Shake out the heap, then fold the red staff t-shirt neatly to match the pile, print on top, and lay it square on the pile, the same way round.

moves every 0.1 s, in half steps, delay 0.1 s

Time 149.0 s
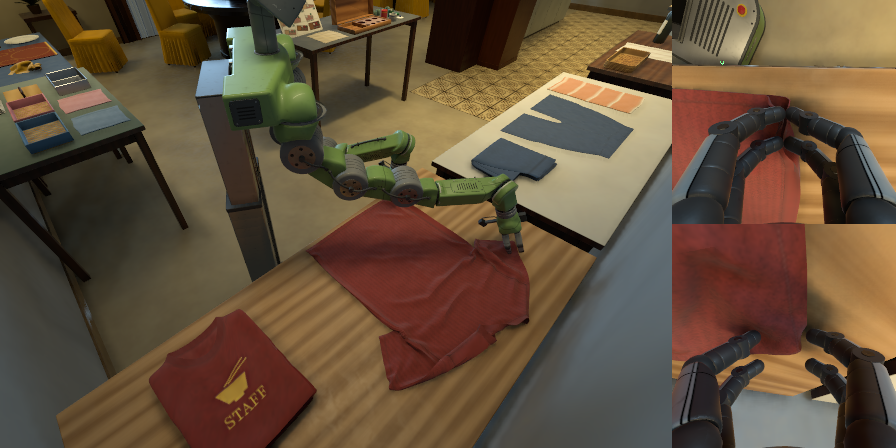C545 R651718438544589489524500597046t518469647i518531646m482531647r482470647e546654441 L554718503500600500574500567000t518508644i518493643m482492644r482508644e483677524

Rt500518495i500474492m500474492r500526492
Rt500522493i500471489m500471489r500529489
Rt500520493i500475490m500475489r500525489
Rt500511497i500488496m500488496r500512496
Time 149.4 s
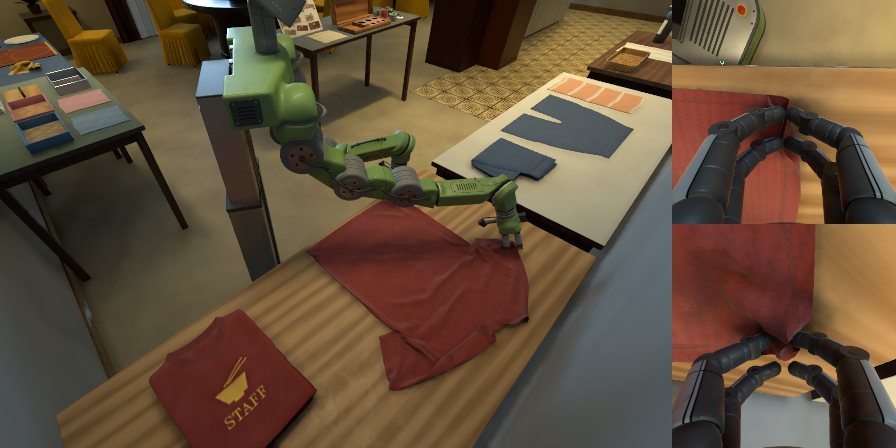C545 R651719438544589489524500597004t518487642i518507639m482507640r482493640e546654441 L554718503500600500574500567000t518508644i518493643m482492644r482508644e483677524

Rt500504499i500495499m500495499r500505499
Rt500496502i500507504m500507504r500493504
Rt500489504i500515506m500515506r500484506
Rt500489504i500517506m500515505r500484505
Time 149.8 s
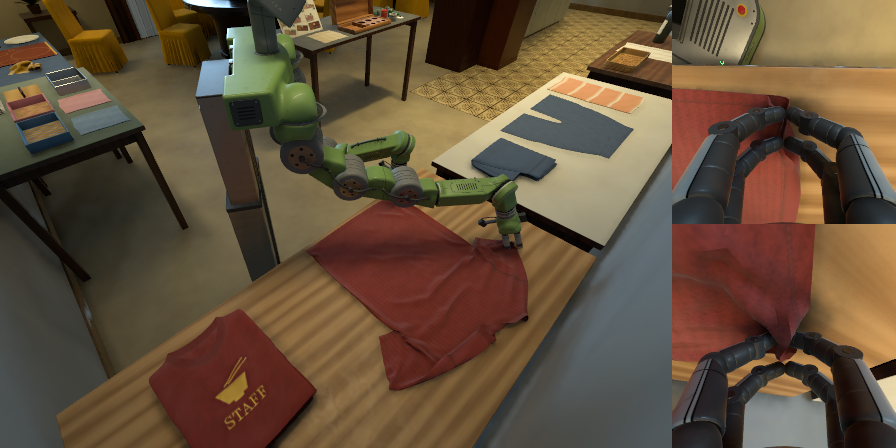C545 R651718438544589489524500597006t518487643i518509642m482509642r482492642e546654441 L554718503500600500574500567000t518508644i518493643m482492644r482508644e483677524

Rt500491503i500511503
Rt500494502
Ri500503501
Rt500501500i500499500m500498500r500502500
Rt500505498i500493498m500494498r500506498
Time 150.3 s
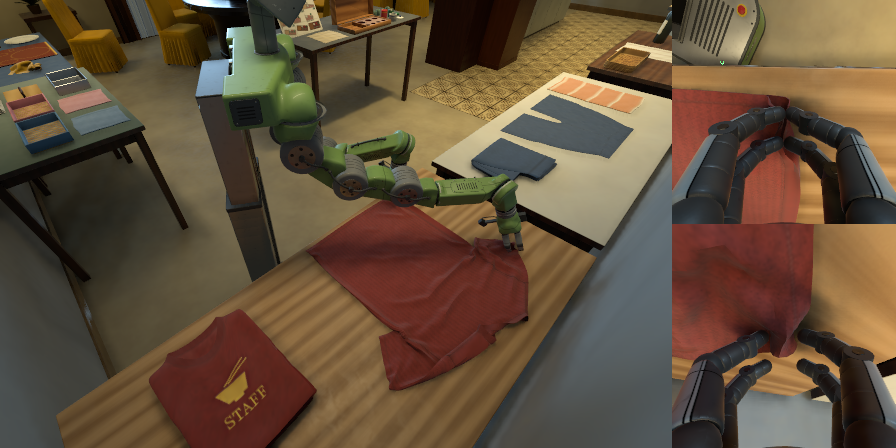C545 R651718438544589489524500597029t518477647i518522647m482522646r482478646e546654441 L554718503500600500574500567000t518508644i518493643m482492644r482508644e483677524

Rt500512496i500483495m500484495r500516495
Rt500518493i500476490m500477490r500523490
Rt500519492i500475488m500475488r500525488
Rt500518492i500477487m500477488r500523488
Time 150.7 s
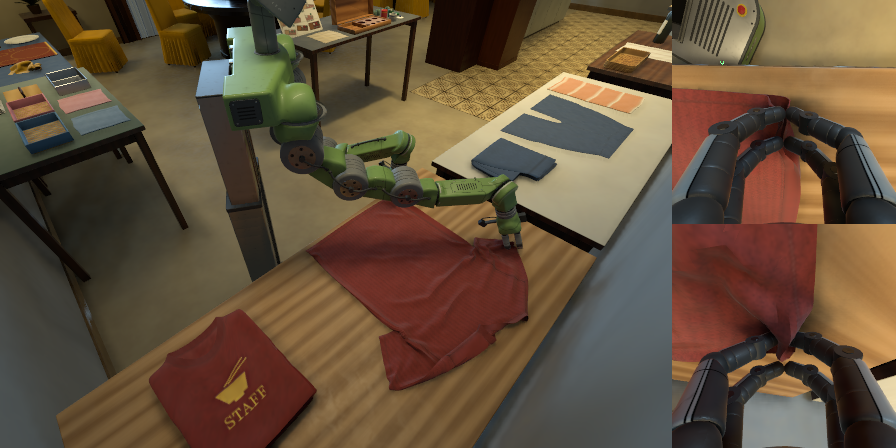C545 R651718438544589489524500597002t518489643i518507642m482506641r482494641e546654441 L554718503500600500574500567000t518508644i518493643m482492644r482508644e483677524

Ri500477488m500480490r500520490
Rt501517492m500479489r500521489
Rt501521489i500472483m500475485r500525485
Rt500524486i500468479m500471481r500529481
Rt500525485i500466477m500470479r500530479
Rt500526485m500469479r500531479
Ri500465476m500469478
Rr500532478
Rt501526484m500468478
Ri500464475
hold
Rm500468477
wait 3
R496498500
hold
hold
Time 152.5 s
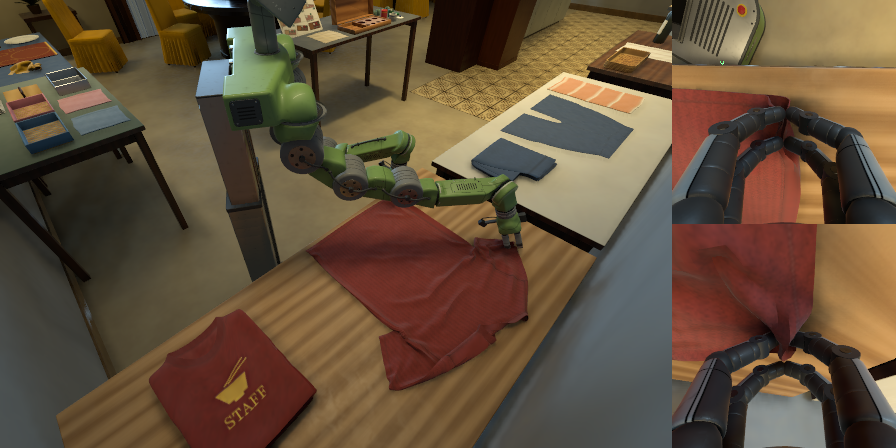C545 R651718438544589489524500597000t518491644i518508643m482504642r482495642e546655441 L554718503500600500574500567000t518508644i518493643m482492644r482508644e483677524

hold
R492474495501506502500 L496486500500498500500
R491452489502512503500 L491476501
R489442486501514502500 L488472500500498500500
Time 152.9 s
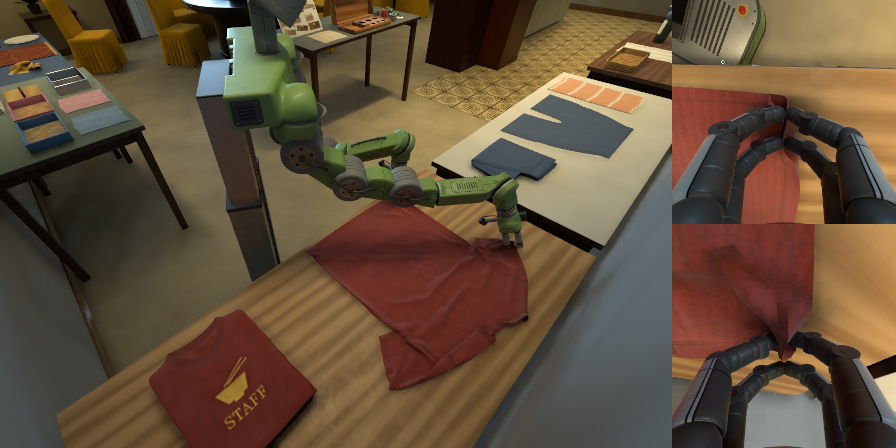C545 R651715437543590488527500596000t518491644i518508643m482504642r482495642e546654441 L554716503500600500574500567000t518508644i518493643m482492644r482508644e483677524

R484446486501514502500e502494499 L487474498500496500500e494478501
R482450483502514503500e502500499 L486476497e493476500
R481454481502512503500e505500497 L486478497500498500500e493480500
R480460479502512503500 L487480494500498500500
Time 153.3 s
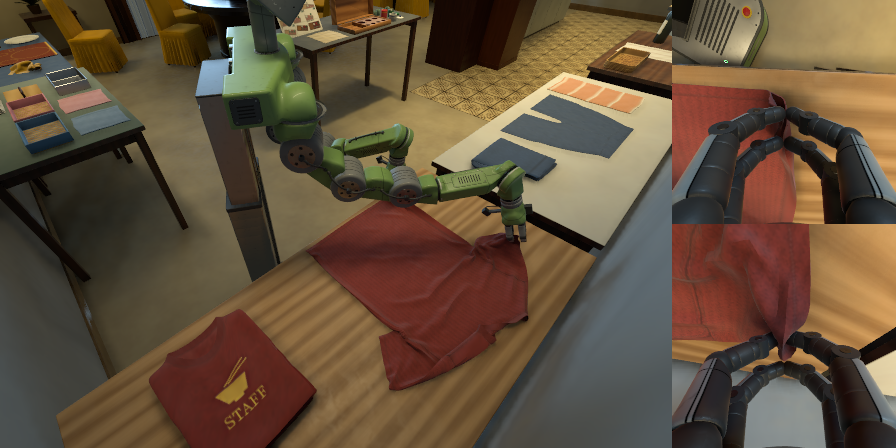C545 R648704433540590485537499593000t518491644i518507643m482504642r482495642e546654440 L551711502500600500573500569000t518508644i518493643m482492644r482508644e482672525

R477462479501514502500 L486482492500498500500
R474464476499514503500 L484482493500498500500
R469466472500512504500 L481482493
R465470470502512503500 L479484489
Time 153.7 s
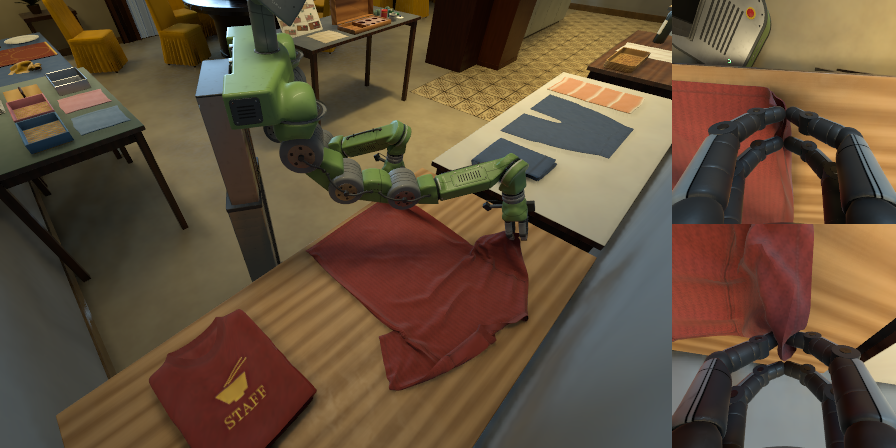C545 R643696428536591482546500589000t518491644i518507643m482504642r482495642e544654439 L549707500500600500571500570000t518508644i518493643m482492644r482508644e480669525

R464472468501512502500 L479486489
R464476468501512502500 L479488489
R464480468502512503500 L479490489
R465482465500512504500 L480492486
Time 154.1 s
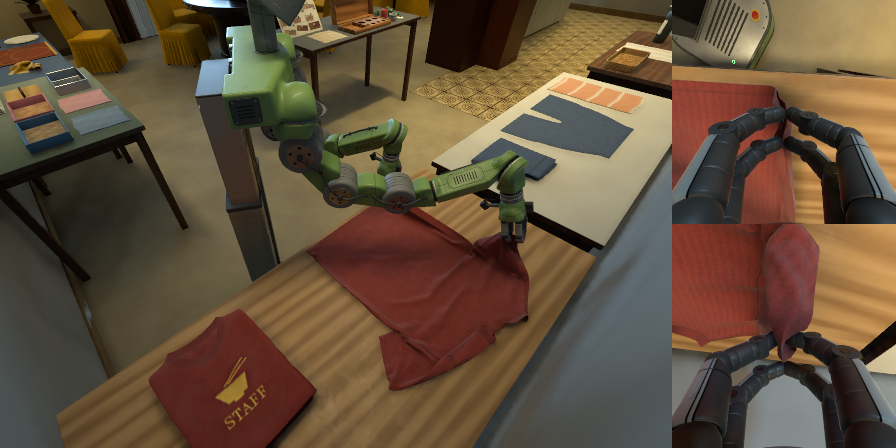C545 R635691421534592480553499585000t518491644i518507643m482504642r482495642e541656436 L545704497500600500571500570000t518508644i518493643m482492644r482508644e477667524

R463484466500510504500 L479492489
R461486467501510502500 L479492489
R462488465501512502500 L478494488
R462490465502510503500 L478496488
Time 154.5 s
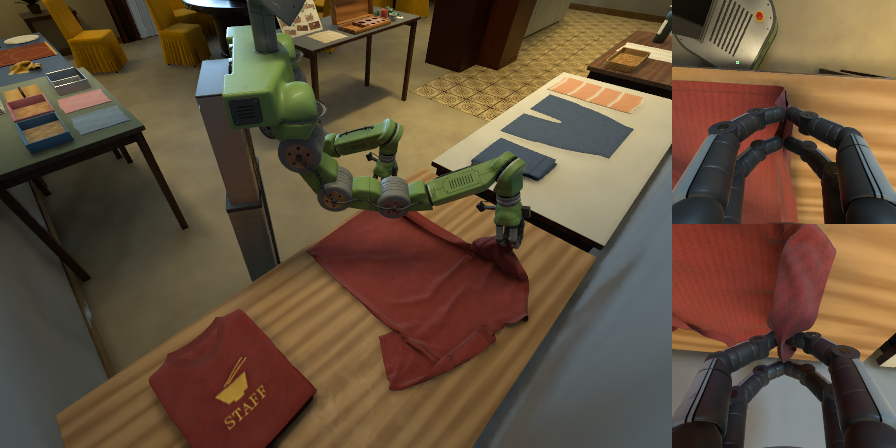C545 R628688412530593478560499580000t518491644i518507643m482504642r482495642e537657433 L541703494500600500571500570000t518508644i518493643m482492644r482508644e474666524

R462492465501510502500 L478496488
R461496467501512502500 L478498483
R461498467502512503500 L477500481
R462502465502512503500 L476500480
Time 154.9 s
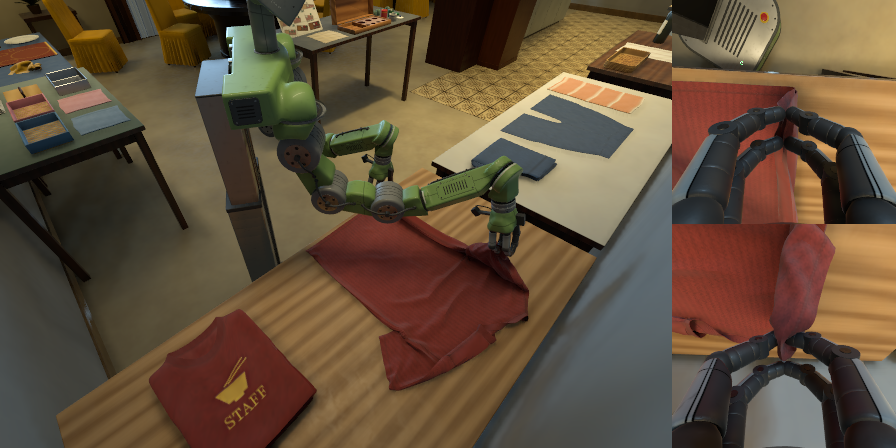C545 R620687404527594477567499574000t518491644i518507643m482504642r482495642e533659429 L536703491500600500571500570000t518508644i518493643m482492644r482508644e472665524

R462504465501512502500 L474502481
R460508466501510502500 L473504479
R460508466501510502500 L473504479
R464510468502512503500 L473504479
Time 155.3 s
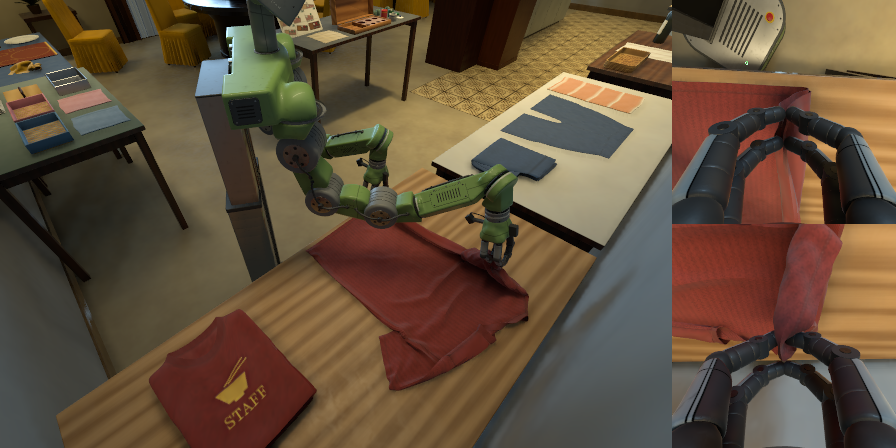C545 R612689396524594476572499569000t518491644i518507643m482504642r482495642e529661426 L531704486500600500571500570000t518508644i518493643m482492644r482508644e469665524

R464512468502512503500 L475504478
R464514468501512502500 L476508480
R463518466501514502500 L474510481
R465524470501514502500 L475512482
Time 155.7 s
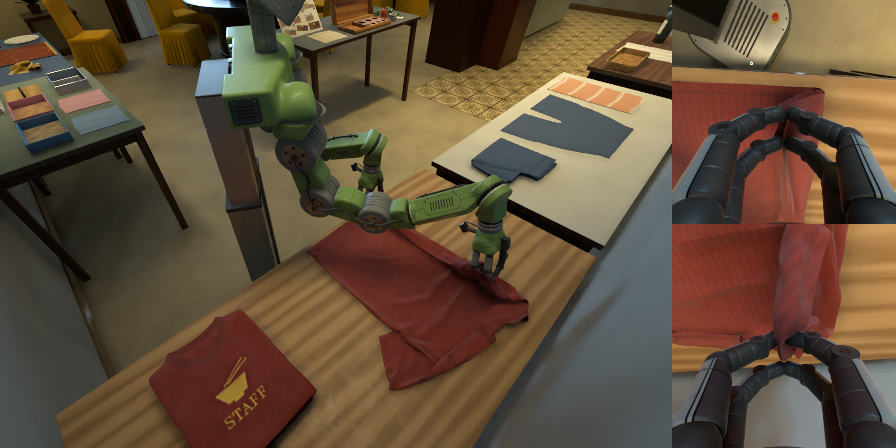C545 R604692389520595476579499562000t518491644i518507643m482504642r482495642e524664423 L526705481500600500571500570000t518508644i518493643m482492644r482508644e467666524

R466528472501512502500 L478514483
R470530474502512503500 L481516484
R474530476502514503500 L482516485
R477534481503514501500 L484516489
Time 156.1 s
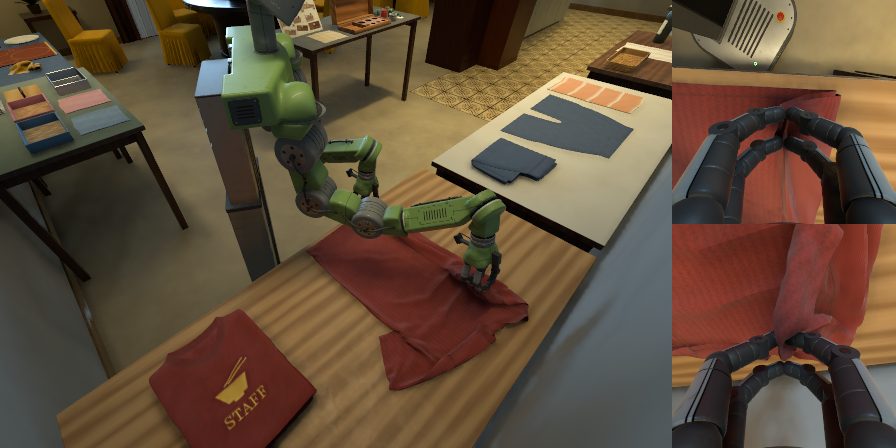C545 R598699382516596475584500554000t518491644i518507643m482504642r482495642e520667421 L522708477500600500571500570000t518508644i518493643m482492644r482508644e465667524

R478538483503514501500 L485518491
R479542485503516501500 L488520491
R482544485503516501500 L489522493
R485548488501514502500 L489524493
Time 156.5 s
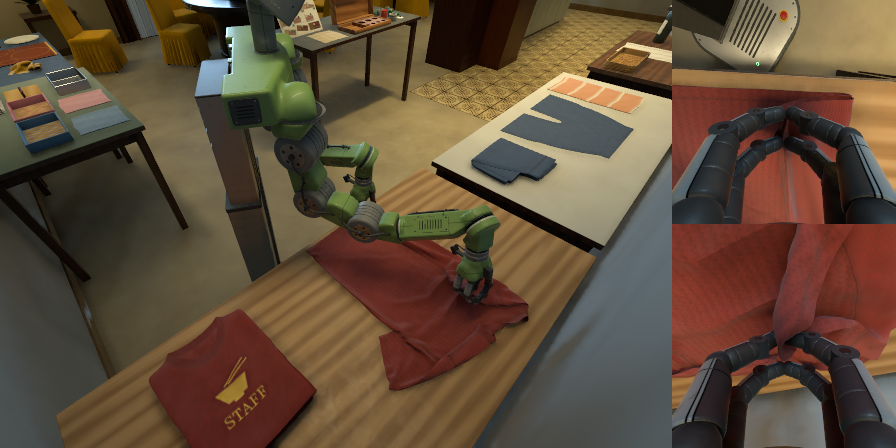C545 R593708378512596476590500544000t518491644i518507643m482504642r482495642e517670420 L519713474500600500571500570000t518508644i518493643m482492644r482508644e464670524

R488546491501514502500 L492524495
R491528496 L496514498
R496508500
hold
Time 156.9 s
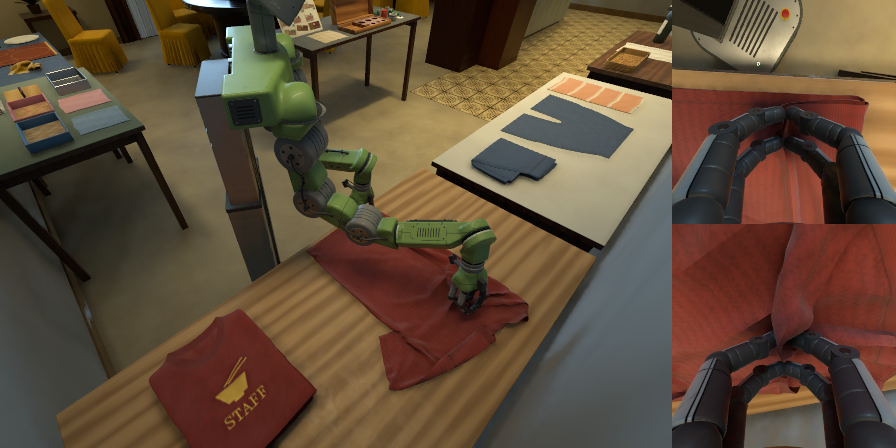C545 R591716376509597476593500537000t518491644i518507643m482504642r482495642e516673420 L518717473500600500571500570000t518508644i518493643m482492644r482508644e463672524

hold
hold
hold
R500498500
L498500504
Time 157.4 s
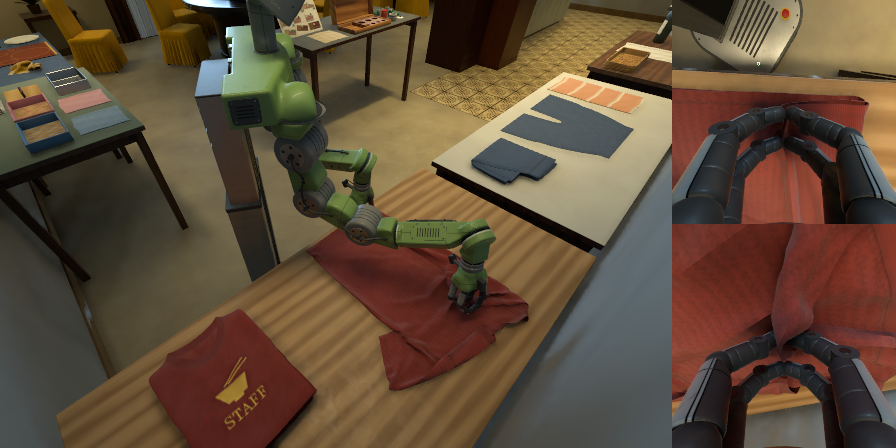C545 R591716376509597476593500537000t518491644i518507643m482504642r482495642e516673420 L518717473500600500571500570000t518508644i518493643m482492644r482508644e463672524

hold
hold
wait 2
L503498505
L509498511
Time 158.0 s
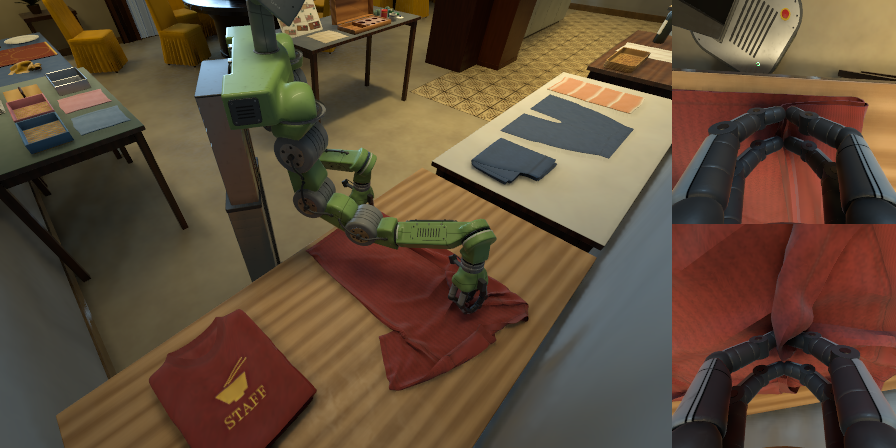C545 R592716376509597476593500537000t518491644i518507643m482504642r482495642e516673420 L518717473500600500571500570000t518508644i518493643m482492644r482508644e463672524

R497500502 L511500514
R496500500 L511500514
R497500499 L511500514499500498500
R497500499 L511500514
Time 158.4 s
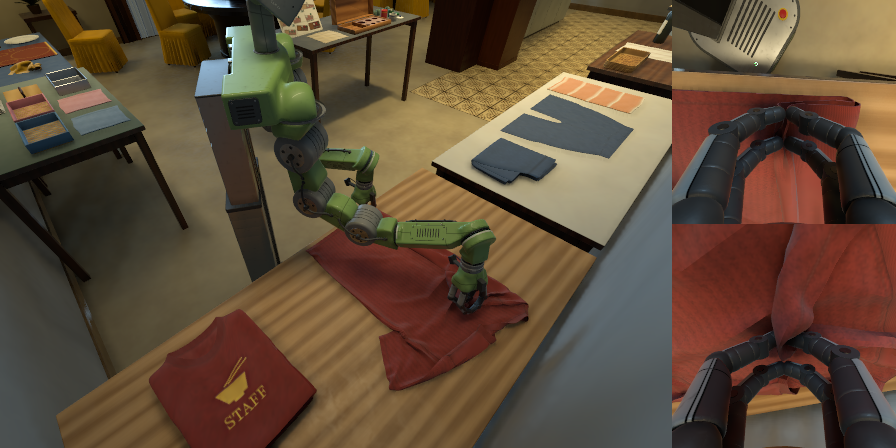C545 R591716376509597476593500537000t518491644i518507643m482504642r482495642e516673420 L521717476500600500572500570000t518508644i518493643m482492644r482508644e464672525

L511500514
R496500500 L512498512
hold
hold
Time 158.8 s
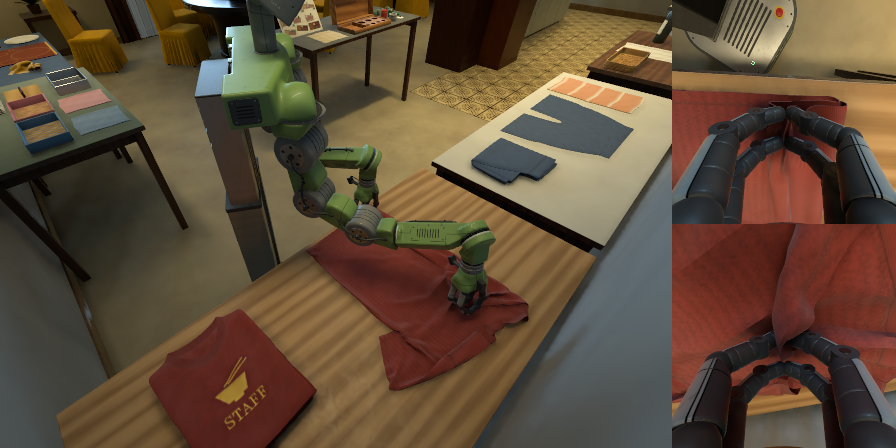C545 R591717376509597476593500537000t518491644i518507643m482504642r482495642e516673420 L524717478500600500571500570000t518508644i518493643m482492644r482508644e464673525

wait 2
Ri500466476m500469478r500531478 Lt500476485i500533477m500536475r500464474
Rt501525485i500467477m500470479r500530479 Lt500477486i500532478m500535476r500465476
Rt501522488i500470482m500473483r500527484 Lt500479488i500529482m500531480r500468480
Rt501518491i500475486m500478488r500522488 Lt500483492i500524487m500526485r500473485
R497496499t501517492i500477488m500481489r500520489 L497500502t500485492i500522488m500524486r500475486
Rt500510496i500486494m500489495r500512495 Lt500490496i500514494m500516493r500484492
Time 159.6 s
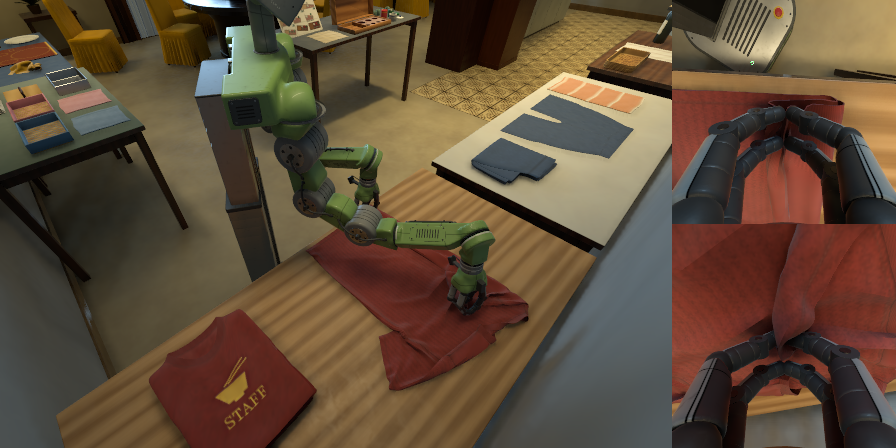C545 R591717375509597476593500537000t518491644i518507643m482505643r482495643e516673420 L524717478500600500571500570000t518509644i518493643m482492644r482508644e464673525

Rt500499500i500501500m500503501r500497501 Lt500501500i500499500m500501499r500499499
R497498499t500493502i500509503m500512504r500489504 Lt500507502i500491503m500492502r500508502
Rt501493502i500510503r500489503 L497498499t500508502i500489503m500490502r500510502
R497498499t501491501i500512502m500511502r500489502 Lt500508502i500488503m500489503r500511503
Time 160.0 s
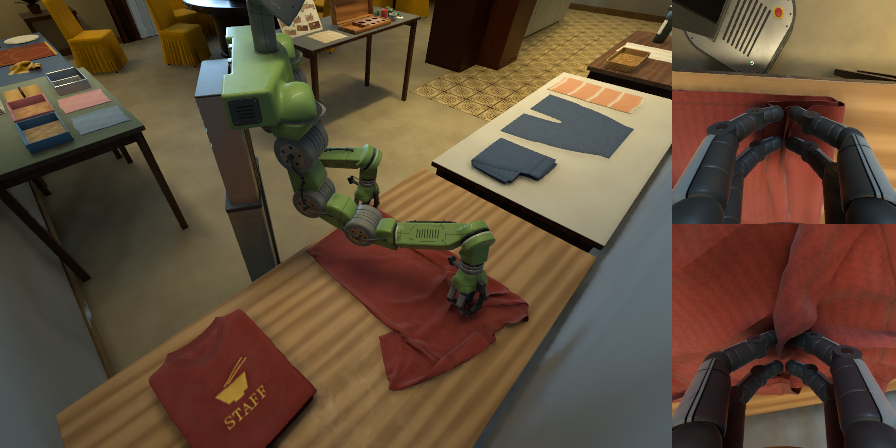C545 R591717375509597476593500537010t518486646i518512645m482511645r482489645e516673419 L524717479500600500571500570008t518513646i518489645m482489645r482511645e464673525

R496496500t500496500i500506501m500505501r500495501 Li500494501m500494501r500506501
R494496499t500495500i500505500m500506500r500494500 L496498500t500503500i500496500m500496500r500504500
R495496496m500504500 L493498497t500503500i500497500m500497500
R493494493t500496500i500505500m500505500r500494500 L491496494t500503500i500496500m500496500r500503500
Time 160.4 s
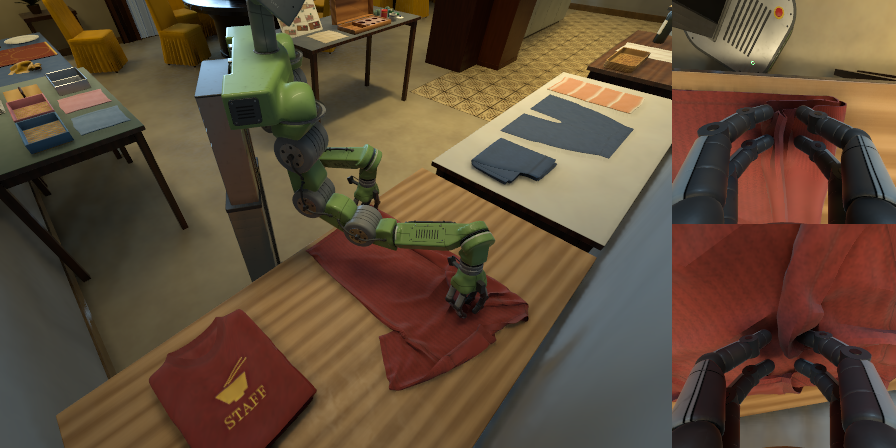C545 R590717374509597476593500537025t518479647i518520647m482520647r482480646e515673419 L523717478500600500571500570023t518520647i518481647m482481646r482520647e464673525

R492492491i500503500r500497500 L490496492t500503500r500503500
R492492491t500496500i500505500m500505500r500495500 L489496493t500503500i500497500m500496500r500504500
R493490493r500497500 L491494494t500503500i500497500
R492484495t500496500i500505500m500505500r500496500 L494490494t500504500i500496500m500496500r500504500
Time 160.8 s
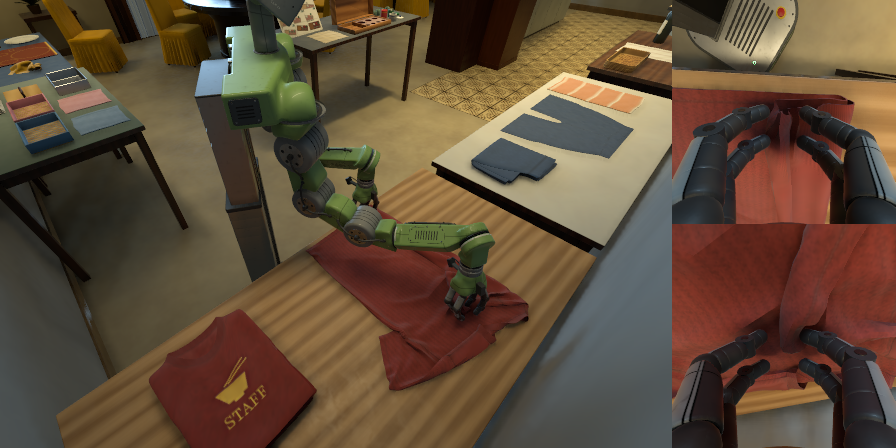C545 R589715372509597476593500537034t519475647i518525647m482525647r482475646e515673418 L521716476500600500571500570031t518523647i518477647m482476647r482523647e464672525

R492474495t500497500i500503500m500503500r500497500 L498484497
R492460498t500497500i500503500m500503500r500497500 L502476496500500500500t500504500i500496500m500496500r500504500
R491446501t500497500i500503500m500503500r500497500 L504470495
R491436501500498500500 L504470495t500503500i500496500m500496500r500504500
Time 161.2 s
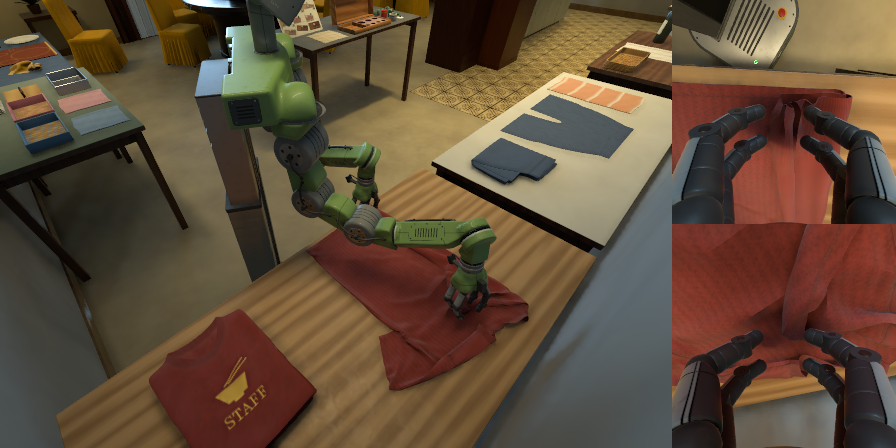C545 R588709371510597476593500537042t519471647i518529647m482529647r482471647e515671418 L522712475500600500572500570039t518528647i518473647m482472647r482527647e465670524

R492432502503490501500t500498500i500502500m500502500r500498500 L504476495
R493428507504480502500 L505482497
R495422510504472502500t500498500i500502500m500502500r500498500 L506488499
R496418512504468502500t500499500i500501500 L507490500
